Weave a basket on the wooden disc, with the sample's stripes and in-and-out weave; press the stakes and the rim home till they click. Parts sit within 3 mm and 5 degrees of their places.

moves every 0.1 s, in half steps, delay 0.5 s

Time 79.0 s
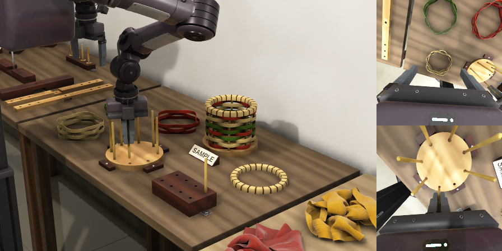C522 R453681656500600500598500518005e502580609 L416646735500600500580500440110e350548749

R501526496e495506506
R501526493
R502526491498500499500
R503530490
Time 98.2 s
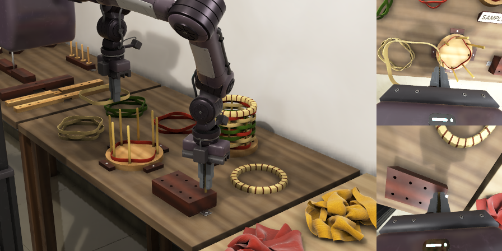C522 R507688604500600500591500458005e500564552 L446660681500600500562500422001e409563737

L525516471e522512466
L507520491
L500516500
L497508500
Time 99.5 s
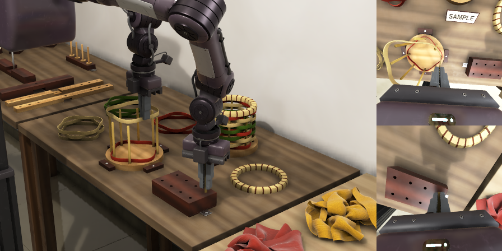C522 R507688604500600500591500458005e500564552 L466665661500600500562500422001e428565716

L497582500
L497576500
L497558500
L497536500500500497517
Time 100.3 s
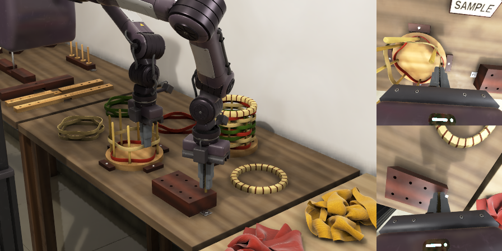C522 R507688604500600500591500458005e500564552 L465690662499600500563501422001e427579709

hold
hold
hold
L497476500
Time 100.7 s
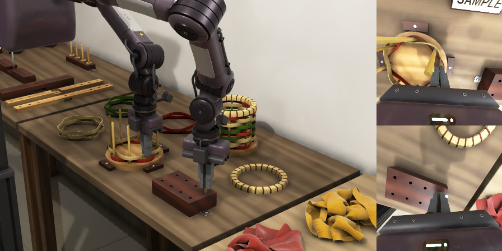C522 R507688604500600500591500458005e500564552 L466693662500600500563500422014e427581708

R498496499 L497450500
R498476499 L497426500
R498448499 L496408499e507446523
R497422500 L496400502
R495408506 L493404502
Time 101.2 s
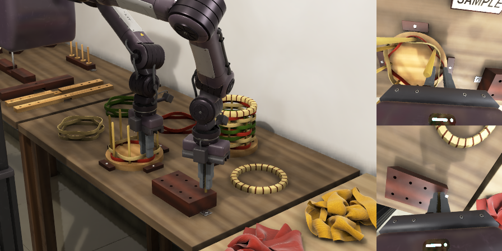C522 R507688604500600500591500458005e500564552 L466691661500600500563500422018e427580709

R480424525 L480426519500494500500
R462452549 L466454540500486500500
R447476573e535502553 L450480563500476500500
R439490587 L439494577499468502500
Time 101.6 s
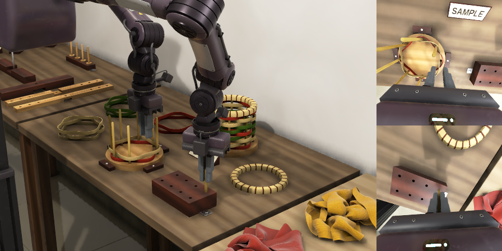C522 R507678603500600500591500458006e498560547 L466672662500600500563500422018e428569715

R434498590 L432502579499466502500
R433500588 L432502576500466500500
R433498582 L432500576500466500500
R434496583e519520605 L432500576500466500500e413490551
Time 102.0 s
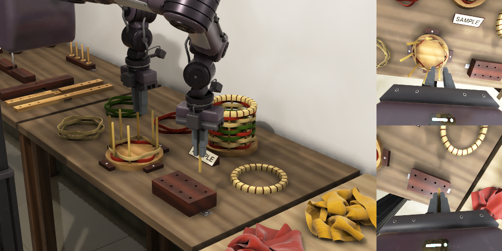C522 R501667613500600500591500458006e500559550 L459661669501600501571500429018e421563726

R435498586e512520611 L432500576502466501500e413486546
R436500587e503522612 L434502578500466500500e405488537
R436502584e493522609 L435510579500466500500
R441506578 L439520574500468500500
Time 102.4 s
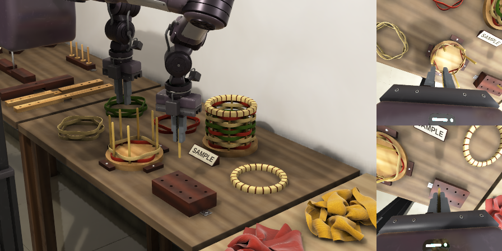C522 R487667633500600500591500458006e508564570 L445661687500600500587499450018e403562741

R457526555 L451546556500480500500
R476546527 L468572534502490501500
R494542508 L486584514502496501500
R501528498 L499580502
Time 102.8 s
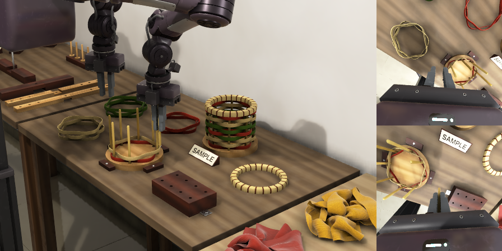C522 R473667652500600500591500458006e509568595 L430662705501600500597499475018e381559749

R502514497 L501562496
L500538497
L498518499
R497498498
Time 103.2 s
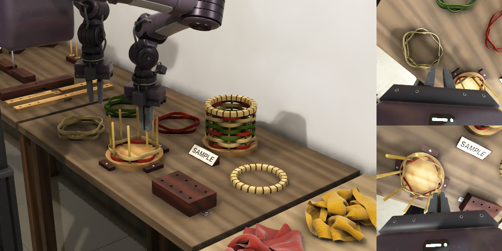C522 R466675660500600499591500458006e505575605 L423677714500600500599500486018e373565750

hold
hold
hold
hold
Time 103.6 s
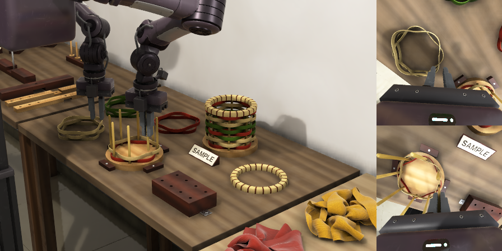C522 R467677660500600500591500458006e505576605 L423687714500600500599500485018e375570748

L500498497
L501498496
hold
hold
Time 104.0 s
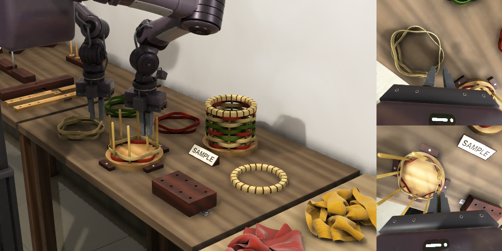C522 R466677660500600500591500458006e505576605 L423687714500600500599500485018e375570748

hold
R498506499 L498510499e512502497
R498514496 L500522497
R498524496 L500526497
R498530496 L498524496
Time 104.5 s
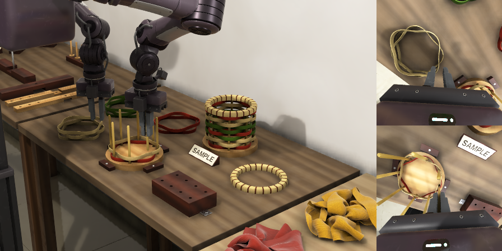C522 R466677660500600500591500458006e505576605 L423687714500600500599500485018e375571748

R498528499 L498520499
R498526499 L498516499500500500482
R500526497e495508506 L500508497
R501526496e495508506 L500502497
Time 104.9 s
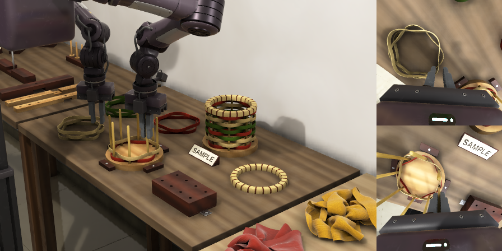C522 R466680660500600500591500458006e504577606 L423691713500600500599500485018e377572747

R499522494e496508505
R501518493
R501524493
R502528491497500500500
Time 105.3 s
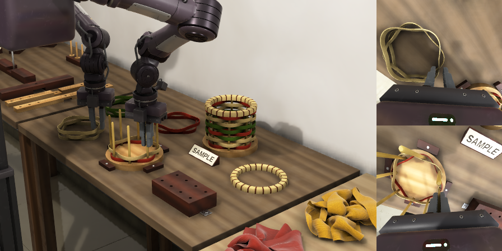C522 R466686660500600500591500458006e503580606 L423694713500600500599500485018e378574747

R502530491
R501530488497500500516
R501528488
hold
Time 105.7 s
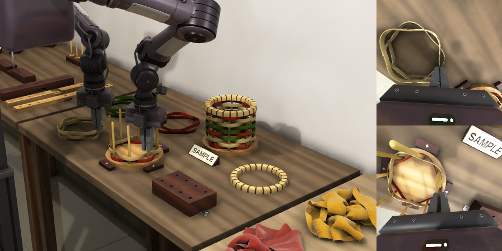C522 R466688660500600500591500458006e502581607 L423694713500600500599500486002e378574747

hold
hold
hold
hold
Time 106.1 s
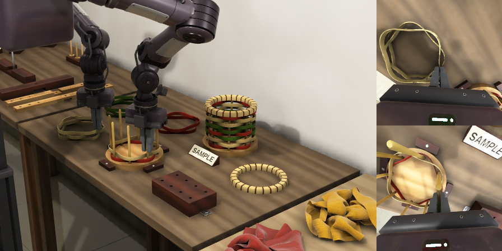C522 R466689660500600500591500459006e502581607 L423695713500600500599500485002e378575747

hold
R495504496
R493478502500500500500 L501494498
R493440505 L501474498
R498408499e519454492 L498448496
R501396493e521446489 L499422492
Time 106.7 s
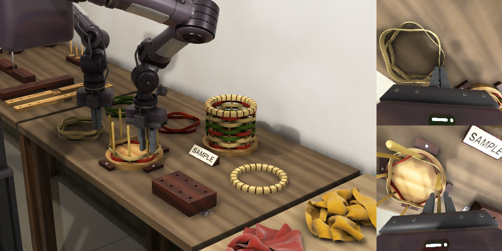C522 R466689660500600500591500459022e502581607 L423695713500600500599500486002e378575747

R509400489500500500540e518446486 L504404488
R538426484499496502540 L517400478
R567454479499494502540 L534408466e534462502
R589476474500490500540 L551426448
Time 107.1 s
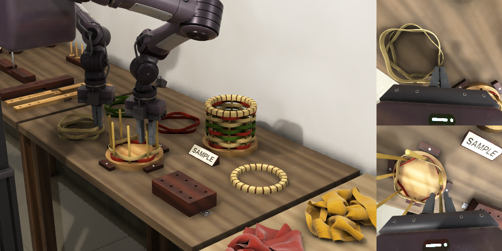C522 R466678661500600500591500459022e504576606 L423689714500600500599500486002e376572748

R603486469500488500540 L564444436
R606492466500488500540 L568466426
R603492467500488500536 L571482423
R602490468500488500500 L572494422
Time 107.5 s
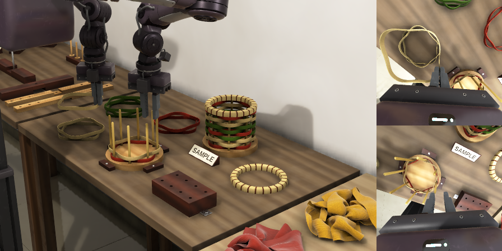C522 R474661658500600500592500461022e509566599 L427668709501600500599499486002e377562750

R602488471501486498500e501478470 L574498423e596510443
R602490471501486498500 L574500423e592494438
R605490471498488499500 L572500425e587486431
R603490469498488499500 L571498426e575496427
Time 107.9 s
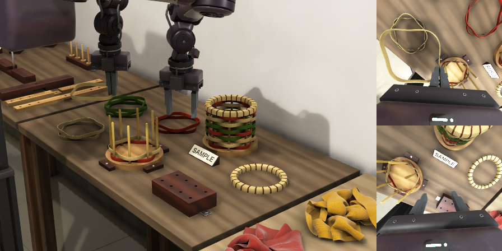C522 R497659651499600500595500470062e510561585 L442659694500600500599500486002e397562744

R599494471500488500500 L566500432e561506429
R591512475501488498500 L547508450e543508445
R577534480500490497500 L528516471
R550564486 L511518489
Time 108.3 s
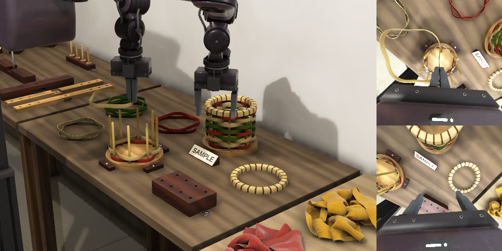C522 R521657645500600500598500479084e510556578 L459659677500600500599500486002e417562730

R524588496 L498516499
R504600498 L496510502
R497596500e490552548
R496572499
